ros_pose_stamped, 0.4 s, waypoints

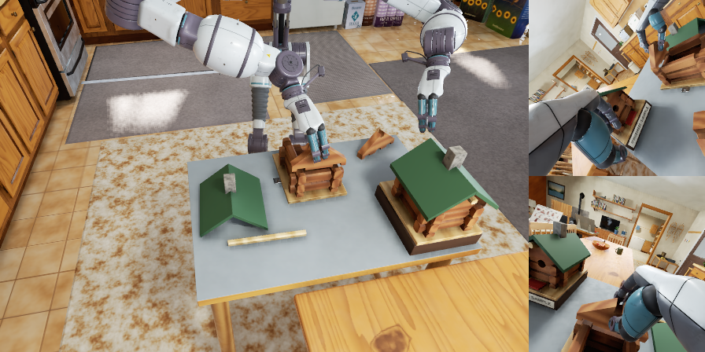R 682 102 160, 15 29 -94, 97 15 20, 18, tips 22 39 152, 31 77 154, 6 78 153. L 555 442 173, 31 14 -94, -89 38 -24, 36, tips 22 -30 153, 30 -86 154, 5 -86 154. Base. Camera 1473 -38 823, -72 -2 -69, -2 100 0
right_pose: {position: {x: 0.6824, y: 0.1019, z: 0.1601}, orientation: {x: -0.633, y: -0.756, z: -0.164, w: 0.035}}
right_gripper: {position: 0.0181}
right_thumb: {thumb_x: 0.0216, thumb_y: 0.0389, thumb_z: 0.1524}
right_index: {index_x: 0.0310, index_y: 0.0767, index_z: 0.1537}
right_middle: {middle_x: 0.0057, middle_y: 0.0782, middle_z: 0.1531}
left_pose: {position: {x: 0.5553, y: 0.4423, z: 0.1732}, orientation: {x: -0.554, y: 0.814, z: -0.029, w: 0.172}}
left_gripper: {position: 0.0358}
left_thumb: {thumb_x: 0.0216, thumb_y: -0.0299, thumb_z: 0.1534}
left_index: {index_x: 0.0296, index_y: -0.0860, index_z: 0.1543}
left_middle: {middle_x: 0.0053, middle_y: -0.0862, middle_z: 0.1539}
base: {forward: 0.0000, left: 0.0000, turn_left: 0.000}

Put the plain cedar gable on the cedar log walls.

right_pose: {position: {x: 0.6910, y: 0.1034, z: 0.1530}, orientation: {x: -0.647, y: -0.751, z: -0.082, w: 0.100}}
right_gripper: {position: 0.0036}
right_thumb: {thumb_x: 0.0256, thumb_y: 0.0729, thumb_z: 0.1384}
right_index: {index_x: 0.0294, index_y: 0.0554, index_z: 0.1452}
right_middle: {middle_x: 0.0061, middle_y: 0.0678, middle_z: 0.1490}
left_pose: {position: {x: 0.5552, y: 0.4424, z: 0.1732}, orientation: {x: -0.554, y: 0.814, z: -0.029, w: 0.172}}
left_gripper: {position: 0.0359}
left_thumb: {thumb_x: 0.0218, thumb_y: -0.0299, thumb_z: 0.1535}
left_index: {index_x: 0.0296, index_y: -0.0867, index_z: 0.1543}
left_middle: {middle_x: 0.0053, middle_y: -0.0861, middle_z: 0.1539}
